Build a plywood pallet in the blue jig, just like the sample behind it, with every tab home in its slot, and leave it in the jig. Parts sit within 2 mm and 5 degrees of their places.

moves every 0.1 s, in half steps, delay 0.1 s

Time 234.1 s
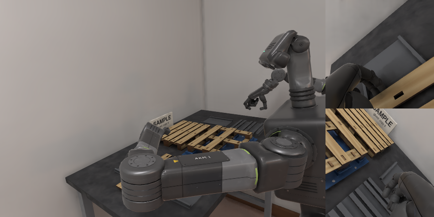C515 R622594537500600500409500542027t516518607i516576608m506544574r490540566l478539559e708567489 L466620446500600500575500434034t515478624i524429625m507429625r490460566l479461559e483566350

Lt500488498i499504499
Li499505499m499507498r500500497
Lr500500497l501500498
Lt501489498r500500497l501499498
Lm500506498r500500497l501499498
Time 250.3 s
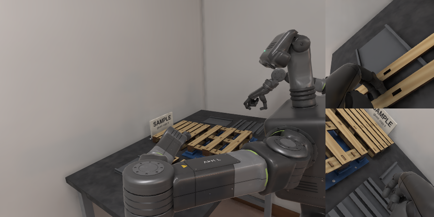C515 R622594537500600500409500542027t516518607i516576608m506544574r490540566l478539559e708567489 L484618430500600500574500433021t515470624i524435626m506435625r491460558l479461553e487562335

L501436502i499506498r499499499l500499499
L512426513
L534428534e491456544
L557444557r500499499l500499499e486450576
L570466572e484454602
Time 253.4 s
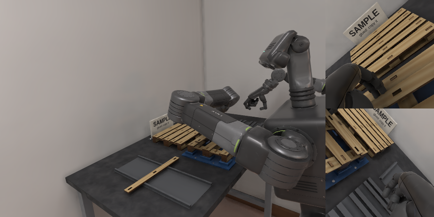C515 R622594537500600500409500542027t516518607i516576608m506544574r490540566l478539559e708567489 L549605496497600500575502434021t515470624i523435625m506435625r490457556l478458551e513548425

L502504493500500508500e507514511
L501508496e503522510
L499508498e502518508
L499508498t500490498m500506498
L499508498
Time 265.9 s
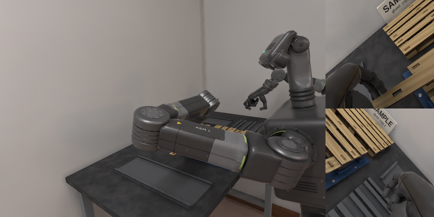C515 R622594537500600500409500542027t516518607i516576608m506544574r490540566l478539559e708567489 L524599463500600500574500433021t515471624i524436625m506436625r490457556l478459551e488548388

L609490549
L607490550
L607490550e576480604
L609492551500498500500e583482600
L604498548e588474588
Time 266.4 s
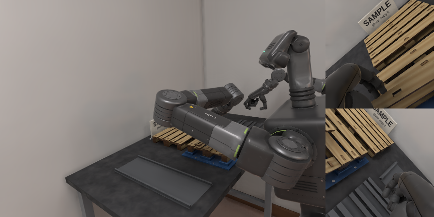C515 R622594537500600500409500542027t516518607i516576608m506544574r490540566l478539559e708567489 L548597475500600499575500433021t515471624i524436625m506436625r490457556l478459551e500544410

L585516539e577486568
L557528526
L530534512
L511530503
L502516499
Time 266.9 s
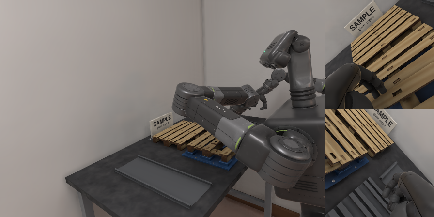C515 R622594537500600500409500542027t516518607i516576608m506544574r490540566l478539559e708567489 L565603483500600499575500434021t515471624i524436625m506436625r490457556l478459551e516543426

hold
hold
L501502498499500504500
L501506498498500507500
L502508499498498507500
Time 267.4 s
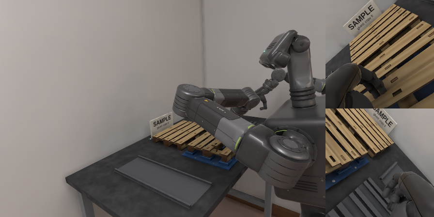C515 R622594537500600500409500541027t516518607i516576608m506544574r490540566l478539559e708567489 L565605483497600498575501434021t515471624i524436625m506436625r490457556l478459551e518544427

L500508500
L499508498
L499510496
L499508496
L499508498
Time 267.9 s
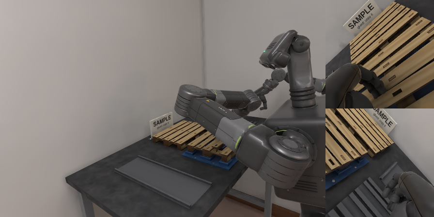C515 R622594537500600500409500542027t516518607i516576608m506544574r490540566l478539559e708567489 L565607483496600498576502435021t515471624i524436625m506436625r490457556l478459551e518544428

L502506499
L502504499
L502502499
L499500498
hold
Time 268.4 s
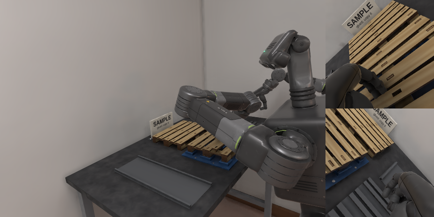C515 R622594537500600500409500541027t516518607i516576608m506544574r490540566l478539559e708567489 L565609483496600498576502435021t515471624i524436625m506435625r490457556l478459551e519546428

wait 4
Lt501495499i499503499m500503499
Lt499500500i500501500m500501500
Lt500501500i500499500m500499500
Lt500502500i500498500m500498500
hold
Lt500502500
Li500499500
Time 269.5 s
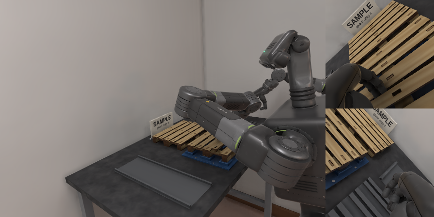C515 R622594537500600500409500542027t516518607i516576608m506544574r490540566l478539559e708567489 L565609483496600498576502435024t515472624i524434625m506433625r490457556l478459551e519546428

Lt500503500
hold
hold
Lt501503501i501499500
hold
Lt501504501
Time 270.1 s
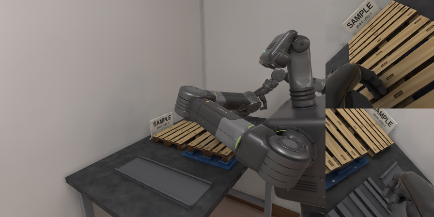C515 R622594537500600500409500542027t516518607i516576608m506544574r490540566l478539559e708567489 L565609483496600498576502435024t515473624i524433625m506433625r490457556l478459551e519545428

L501500496
hold
Li500499501
Lt500505501
hold
L499498498t500508501i499496500m500497500
L499486496t500516501i499488500m500491500r500501502l501502502
L496470495t500524500i499480499m500486500r500502506l500502505
L488452485t500525499i500481499m500486500r500502505l500501504
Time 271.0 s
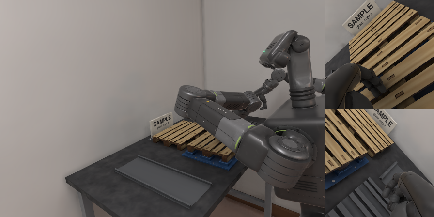C515 R622594537500600500409500542027t516518607i516576608m506544574r490540566l478539559e708567489 L565606482496600498576502435046t515485625i523423625m506425625r490458558l479460553e518544428

L472442472t500508499i500492500r500503504l500501503
L446450453t500498500r500501505l500500502e455472448
L424464434i500503501e434474425
L412476422l501500502
L412480420r500500502
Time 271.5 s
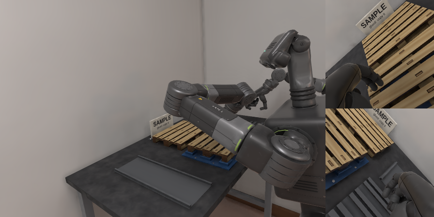C515 R622594537499600500409500542027t516518607i516576608m506544574r490540566l478539559e708567489 L553596472496600498576502435061t515492624i523415626m506416625r490460565l478461557e509539417

L414482420r500500501l500500502
L412480420l500500502
L412480422
L415482424e455510380
L425490431e467510389
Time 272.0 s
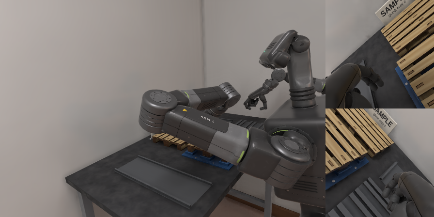C515 R622594537499600500409500541027t516518607i516576608m506544574r490540566l478539559e708567489 L529591451496600498576502435060t515491624i523416626m506416625r490460566l479461559e489541384

L442498445
L463508464
L478514481
L492512492
L497504497
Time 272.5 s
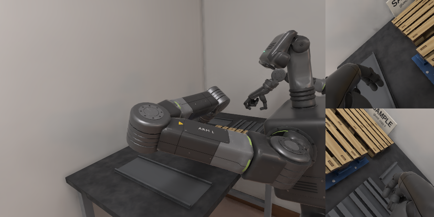C515 R623594537500600500409500542027t516518607i516576608m506544574r490540566l478539559e708567489 L521593443496600498576502435060t515491624i523416626m506416625r490460566l479461559e486544370

hold
hold
hold
hold
hold
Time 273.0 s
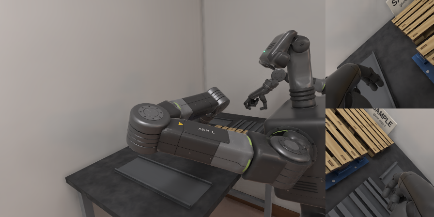C515 R622594537500600500409500542027t516518607i516576608m506544574r490540566l478539559e708567489 L521593443496600498576502435060t515491624i523416626m506416625r490460566l479461559e486544370

hold
hold
hold
hold
hold
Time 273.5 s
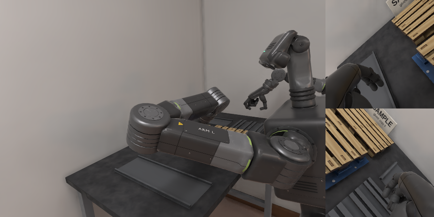C515 R622594537500600500409500542027t516518607i516576608m506544574r490540566l478539559e708567489 L521593443496600498576502435060t515491624i523416626m506416625r490460566l479461559e486544370

done
